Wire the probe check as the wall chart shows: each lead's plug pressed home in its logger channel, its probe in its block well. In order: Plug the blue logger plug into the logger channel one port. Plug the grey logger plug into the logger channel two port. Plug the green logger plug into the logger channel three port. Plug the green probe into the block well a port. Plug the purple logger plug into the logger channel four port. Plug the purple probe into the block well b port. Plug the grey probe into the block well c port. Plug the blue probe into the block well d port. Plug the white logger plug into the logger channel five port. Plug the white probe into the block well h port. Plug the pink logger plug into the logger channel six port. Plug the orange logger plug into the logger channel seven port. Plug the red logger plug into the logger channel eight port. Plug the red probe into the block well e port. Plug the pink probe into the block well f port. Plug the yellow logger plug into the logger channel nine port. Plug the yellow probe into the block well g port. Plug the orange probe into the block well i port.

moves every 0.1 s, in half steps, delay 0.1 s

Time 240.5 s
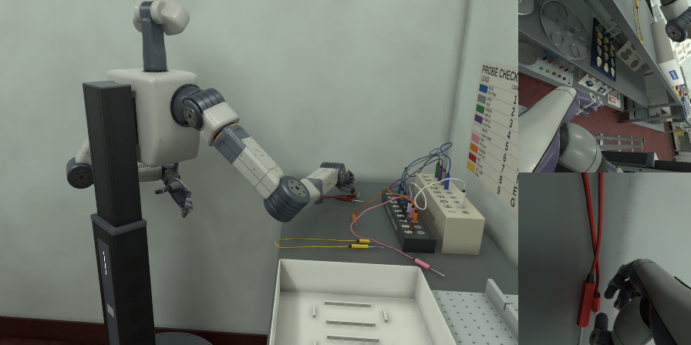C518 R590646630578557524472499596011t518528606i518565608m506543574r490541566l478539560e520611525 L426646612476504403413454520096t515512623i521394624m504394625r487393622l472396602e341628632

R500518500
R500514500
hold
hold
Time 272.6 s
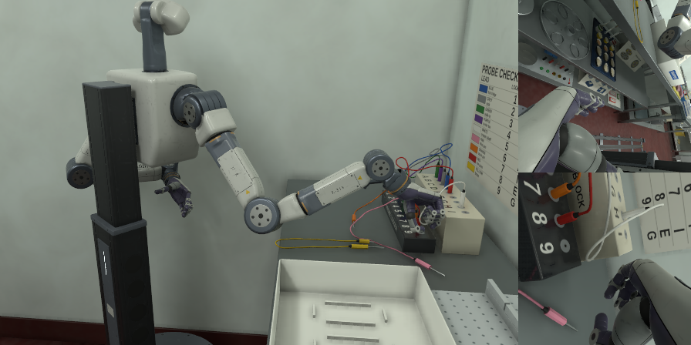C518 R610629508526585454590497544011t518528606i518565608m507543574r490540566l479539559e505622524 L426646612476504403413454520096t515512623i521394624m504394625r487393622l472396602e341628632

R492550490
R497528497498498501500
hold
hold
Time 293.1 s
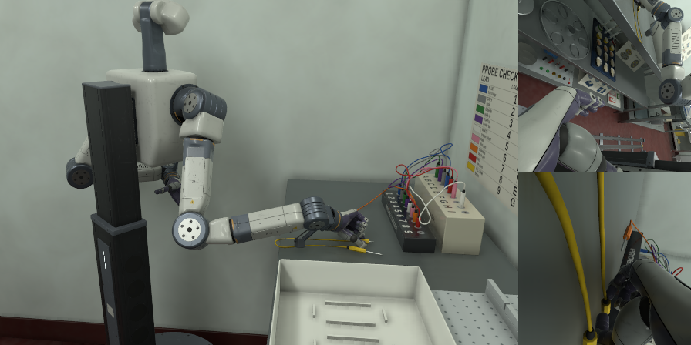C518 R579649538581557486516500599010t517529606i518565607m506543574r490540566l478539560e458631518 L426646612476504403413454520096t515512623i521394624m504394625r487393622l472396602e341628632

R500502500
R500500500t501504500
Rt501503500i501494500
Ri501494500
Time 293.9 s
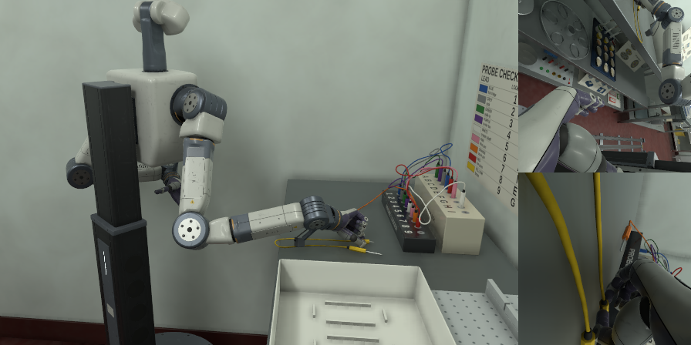C518 R579649538581557486516500599002t518533606i519557608m506543574r490540566l478539560e458631517 L426646612476503403413454520096t515512623i521394624m504394625r487393622l472396602e341628632

Rt502519489i503483488m500500497r500500497
Rt503520489i504481488m500500497r500500497l501501497
Rm500500497r500500497
Rt502520488m500500497r500500497l501501498
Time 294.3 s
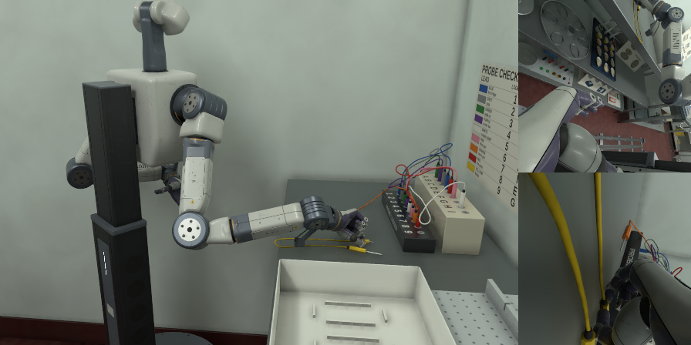C518 R579649538581557486516500599002t518534606i519557608m506543570r490540562l479540556e458631517 L426646612476504403413454520096t515512623i521394624m504394625r487393622l472396602e341628632

Ri504481487m500500497r500500497l500500498
R502500499
R500494500m500500497r500501497l500500498
R500482500e504500500
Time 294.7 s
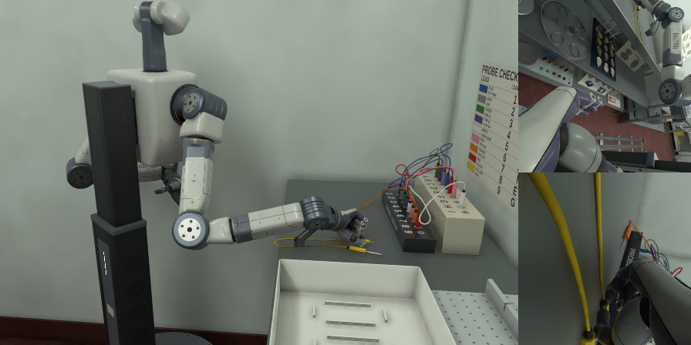C518 R579649538581557486516500599001t518534606i519557608m506544567r490540559l479540554e458631517 L426646612476504403413454520096t515512623i521394624m504394625r487393622l472396602e341628632

R497464499501500502500t502516490i503484489m500500497l500501498e507498495
R499450498507506506500t501512494i502488493m500500497r500501498l500501498
R501438497511512511500t501509495i501491494m500501498
R507438497518520519500r499501499l500501499
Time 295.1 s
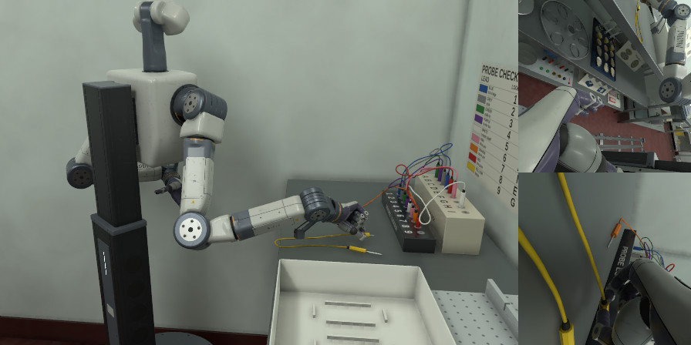C518 R578642538579560486518498598002t518534606i518557608m506544563r490541556l478541551e459630517 L426646612476504403413454520096t515512623i521394624m504394625r487393622l472396602e341628632

R515442494525528527500m500501500r499502499
R520450492532536533500
R523458489535540534500
R523464489537542535500
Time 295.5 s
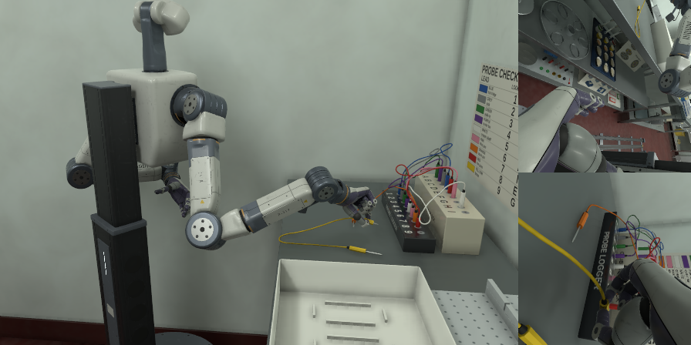C518 R580632537564575484538487592002t518534606i518557608m506545563r490543555l478542550e468630516 L426646612476504403413454520096t515512623i521394624m504394625r487393622l472396602e341628632

R523472489537544533500e564502520
R523478489538548530500
R523482489537550529500
R523486487536550527500
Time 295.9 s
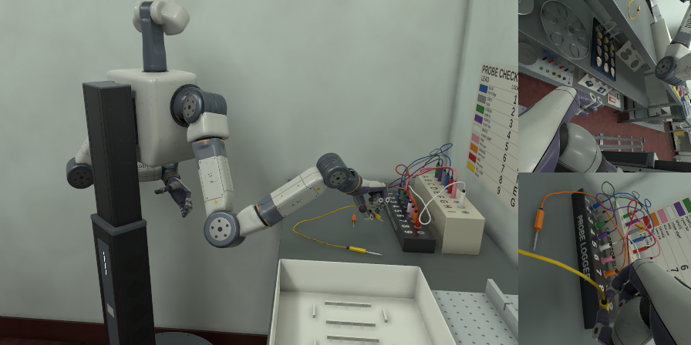C518 R584627534542590489566478571002t518534606i518557608m506545563r490543555l478542550e479630519 L426646612476504403413454520096t515512623i521394624m504394625r487393622l472396602e341628632

R523488487535550525500
R523492487534550521500
R523494487535552518500
R520496486534554517500
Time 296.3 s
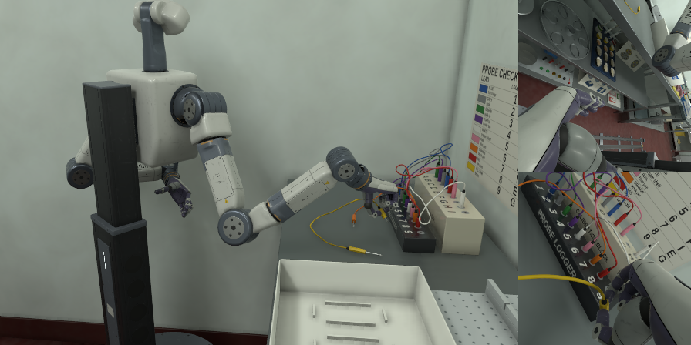C518 R588626532525597500589477540002t518534606i518557608m506545563r490543555l478542550e488630524 L426646612476504403413454520096t515512623i521394624m504394625r487393622l472396602e341628632

R518496486536554514500
R518496486535554512500
R518498485536556510500t501510495i502489494
R518500485535556508500t501509495i502490494
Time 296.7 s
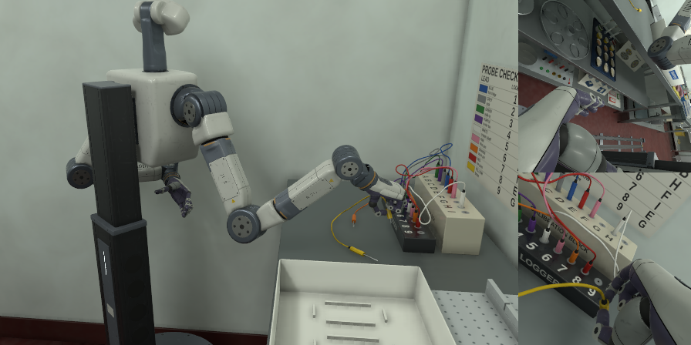C518 R591625530518597516598481501002t518534606i518557608m506545563r490543555l478542550e494631531 L426646612476504403413454520096t515512623i521394624m504394625r487393622l472396602e341628632

R516500485536556503500e521508560
R516498487535556501500t501510495
R515498488533556498500
R517498489533554496500t501512493i502488492
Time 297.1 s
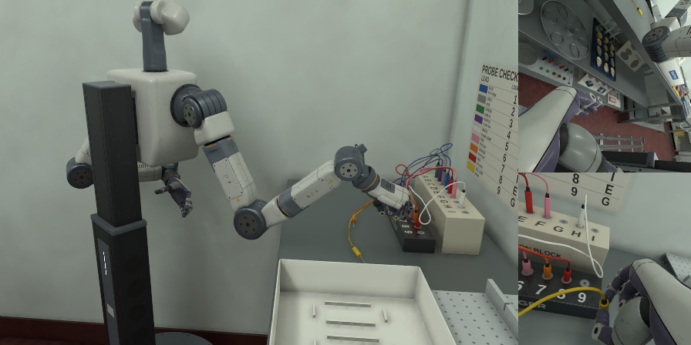C518 R595625528524592531592489461002t518534606i518557608m506545563r490543555l478542550e498633542 L426646612476504403413454520096t515512623i521394624m504394625r487393622l472396602e341627632

R519500488532550494500t501512494i502488493
R528502489528542495500t501509496i500490495
R536508492520532496500
R545512493512522497500i495491494
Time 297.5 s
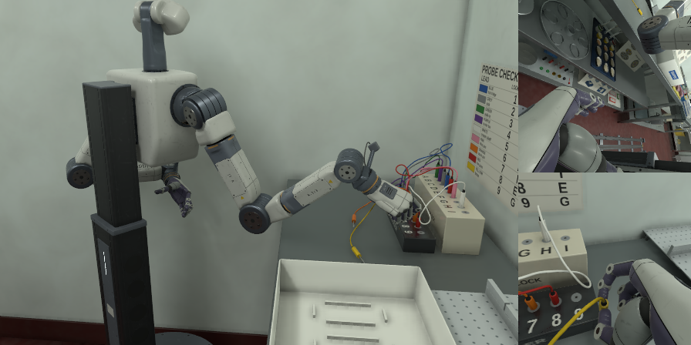C518 R600624526538584539575497434001t516535605i523557609m506545563r490543555l478542550e501633553 L426646612476504403413454520096t515512623i521394624m504394625r487393622l472396602e341627632

R546516497t504509496
R542514497502504499500
R532510498
R518506497i502491494
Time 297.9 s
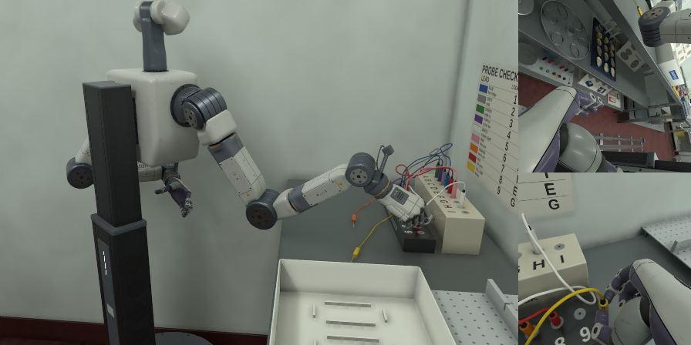C518 R608627526541582540570500428002t519534607i518557608m506545563r490543555l478542550e506631556 L426646612476504403413454520096t515512623i521394624m504394625r487393622l472396602e341627632

hold
hold
hold
R505502507
R510506515501500497500
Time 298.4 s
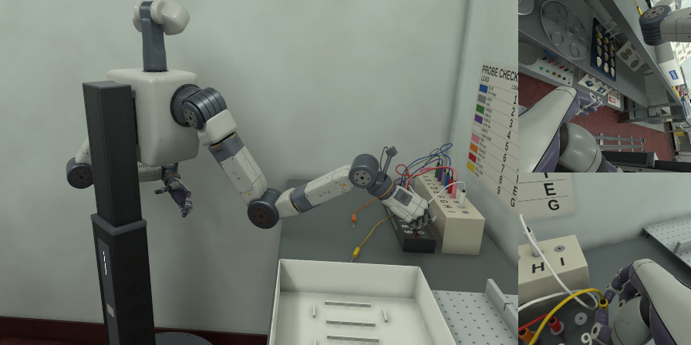C518 R610627526542582540570499428002t519534607i518557608m506545563r490543555l478542550e507630556 L426646612476504403413454520096t515512623i521394624m504394625r487393622l472396602e341627632

R520512529504500494500
R525516535505500491500
R526516533503500492500
R520512524502500493500
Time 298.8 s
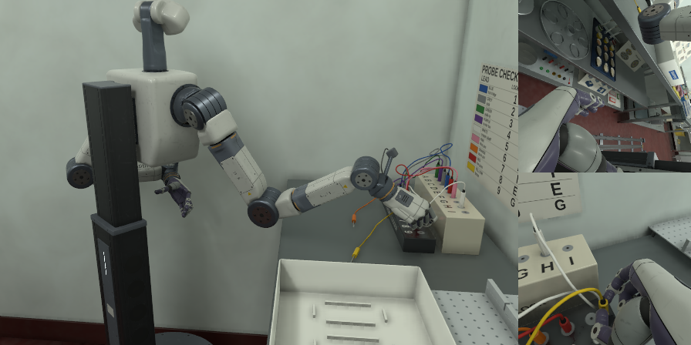C518 R613629530544580542570499428002t519534607i518557608m506545563r490543555l478542550e507630559 L426646612476504403413454520096t515512623i521394624m504394625r487393622l472396602e341627632

R510510513
R502510506
R500510500
R499514498t500511494i502490494
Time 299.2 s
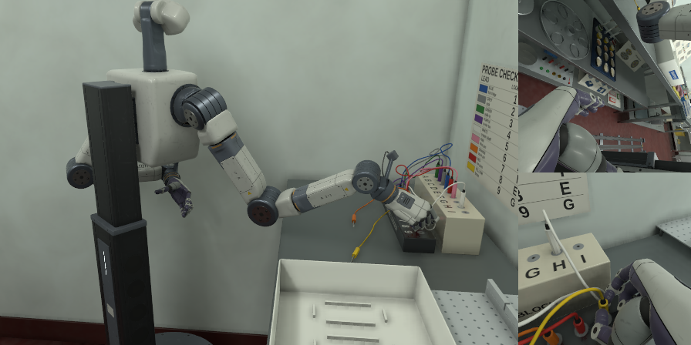C518 R615631534546578542570497428002t519534607i518557608m506545563r490543555l478542550e507630561 L426646612476504403413454520096t515512623i521394624m504394625r487393622l472396602e341627632

R499514498
R500514500
R500512500
R500514500
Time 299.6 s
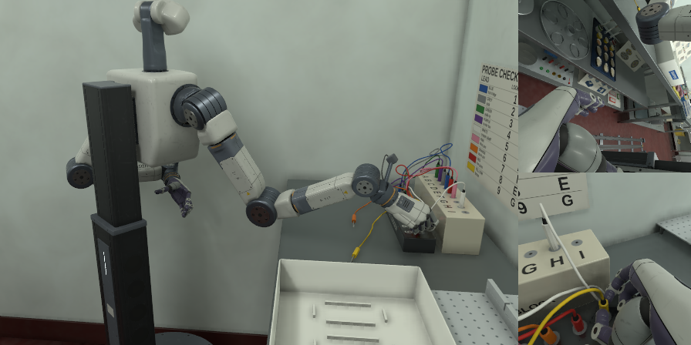C518 R615634533547578542570497428002t518534607i518557608m506545563r490543555l478542550e506631561 L426646612476504403413454520096t515512623i521394624m504394625r487393622l472396602e341627632

Rt501513493i503488493
Rt501515492i503486491
Rt501517491i503484490
Rt502519489i504482488
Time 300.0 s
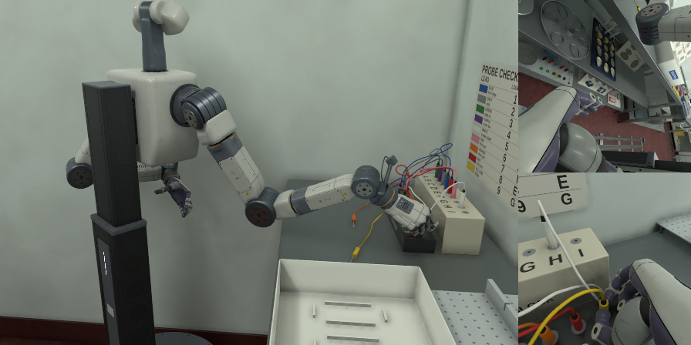C518 R615635533547578542570497428002t518534607i518557608m506545563r490543555l478542550e506631561 L426646612476504403413454520096t515512623i521394624m504394625r487393622l472396602e341627632

Rt502521488i504481487
Rt502521487i504480486
hold
hold
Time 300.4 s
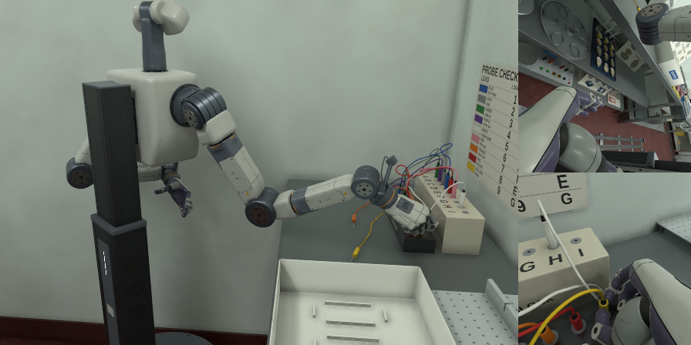C518 R615635533547578542570497428002t518534607i519557608m506545563r490543555l478542550e505631561 L426646612476504403413454520096t515512623i521394624m504394625r487393622l472396602e341627632

R501510502
R501514502
R501520502
R501520502
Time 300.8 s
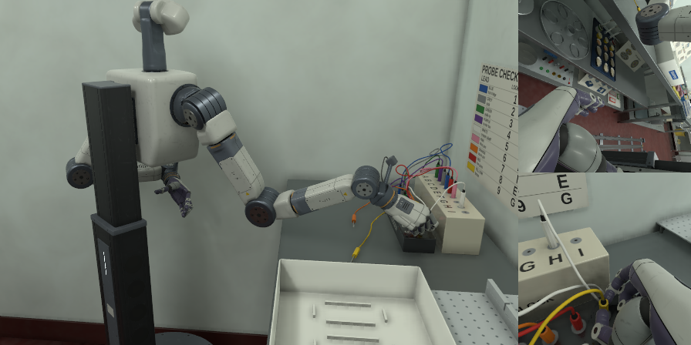C518 R615635533547578542570497428002t518534607i518557608m506545563r490543555l478542550e505631561 L426646612476504403413454520096t515512623i521394624m504394625r487393622l472396602e341627632

R501526502
R501530502
R501532502
R501528504501500504500
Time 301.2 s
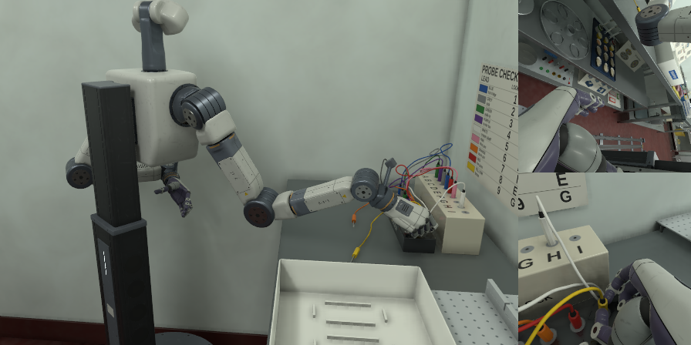C518 R615636533548577542569496428002t519534606i518557608m506545563r490543555l478542550e505632561 L426646612476504403413455520096t515512623i521394624m504394625r487393622l472396602e341627632

hold
R501518504
hold
R501516504
R501508504t500515492i503486491m500500503r500499502l500499501
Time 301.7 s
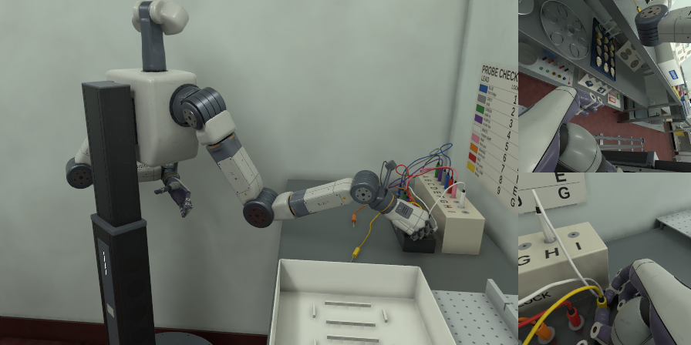C518 R615638533547577542569497428002t519534606i518557608m506545563r490543555l478542550e504632561 L426646612476504403413454520096t515512623i521394624m504394625r487393622l472396602e341627632

R501500504t499504498i501498497m500499506r500499504l501499503
R501498504t498496500i499507499m500499510r500498508l501498507
Rt498494501i499509500m500499508r500499505l501499505
Rt498493502i498509501m500500505l500499503
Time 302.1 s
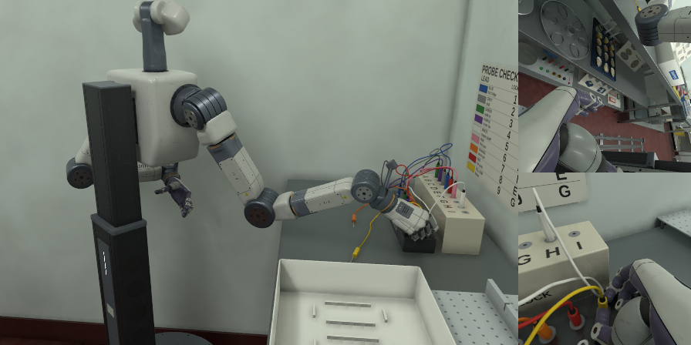C518 R615638533546578542570498428004t518533606i518560607m506543570r490541561l479540555e505632561 L426646612476504403413454520096t515512623i521394624m504394625r487393622l472396602e341628632

Rt499496501i499504501m500500502r500500502l500500502
Rt500499499
Ri500499500m500500501r500500502
Rr500500502l500500502
R499494496
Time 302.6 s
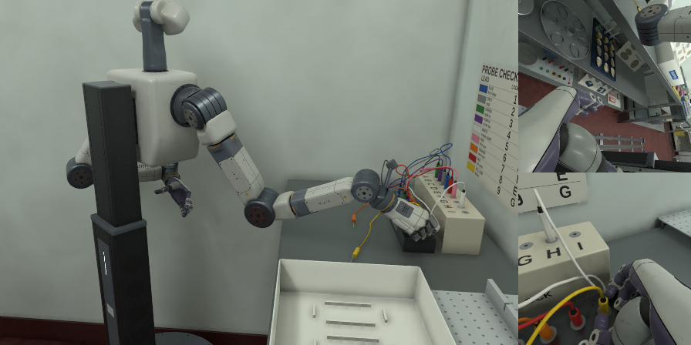C518 R615638533546578542570498428012t517528606i517566608m506543574r490541564l478540558e505632561 L426646612476504403413454520096t515512623i521394624m504394625r487393622l472396602e341627632

R493486494r500499501
R487474488498500501500r500499501
R477464485495498504500
R467460483488496509500
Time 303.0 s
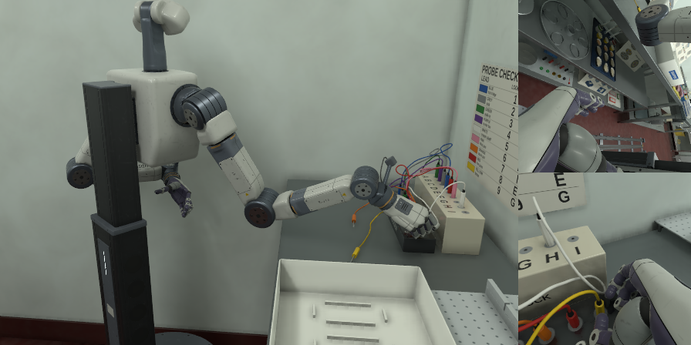C518 R614634532546578542570497428012t517528606i517566608m506543574r490540566l478539560e505631560 L426646612476504403413454520096t515512623i521394624m504394625r487393622l472396602e341627632

R457460484479494517500
R452470487467494526500
R448484493457492532500
R445496498450488537500
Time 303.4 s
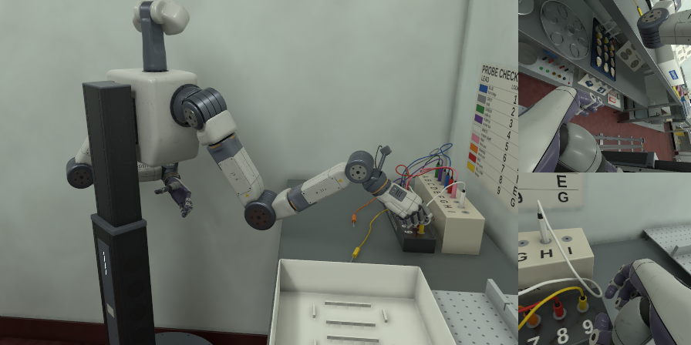C518 R605628529535589530572495431012t517528606i517566608m506543574r490540566l478540560e505631556 L426646612476504403413454520096t515512623i521394624m504394625r487393622l472396602e341627632

R444502500447488540500
R444504500446488543500
R446506500446488543500
R446508500448488542500
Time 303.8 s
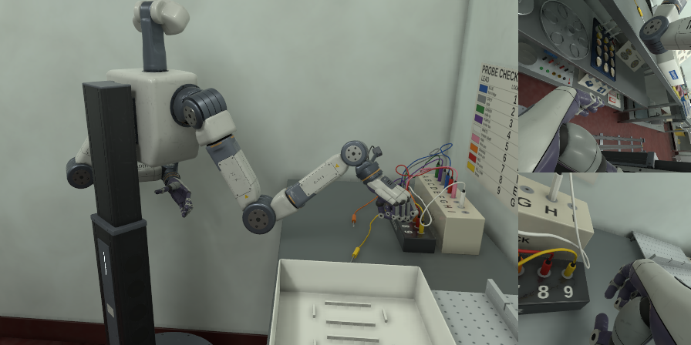C518 R593629527509600497579491440012t517528606i517566608m506543574r490540566l478540560e503632549 L426646612476504403413454520096t515512623i521394624m504394625r487393622l472396602e341627632

R444508500449488539500
R442510501447488540500
R444510500447488540500
R446514500449490539500
